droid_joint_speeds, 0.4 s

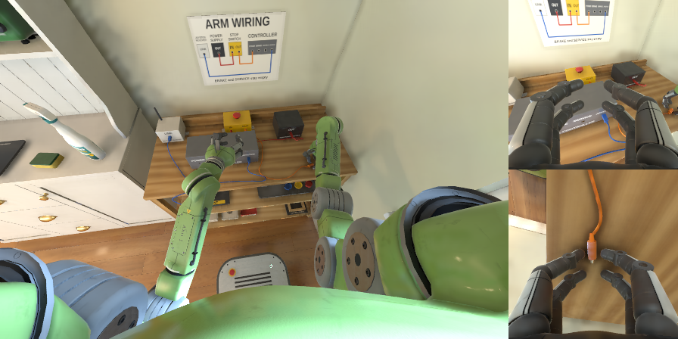R joints 20 5 52 44 36 -120 4, 542 -384 17, 3 -10 -99, 96 29 0, 22, tips 19 -19 146, 18 19 146, -18 19 147, -18 -19 147. L joints -23 -49 69 97 10 -54 108, 538 16 248, 89 -32 -33, -34 -94 0, 28, tips 18 22 146, 18 -22 147, -18 -22 147, -18 22 147. Torso joints 691. Base. Camera 101 -10 724, 53 -7 -85, -14 -99 0

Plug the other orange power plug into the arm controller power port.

[0.00, 0.00, 0.00, 0.00, 0.00, 0.00, 0.00, 0.90, -0.003, 0.014, 0.000, 0.000, -0.014, -0.001, 0.000, -0.017, 0.000, 0.000, 0.012, 0.000, 0.00, 0.00, 0.00, 0.00, 0.00, 0.00, 0.00, 0.77, 0.000, 0.000, 0.000, 0.000, 0.000, 0.000, 0.000, 0.000, 0.000, 0.000, 0.000, 0.000, 0.000, 0.000, 0.000, 0.000]
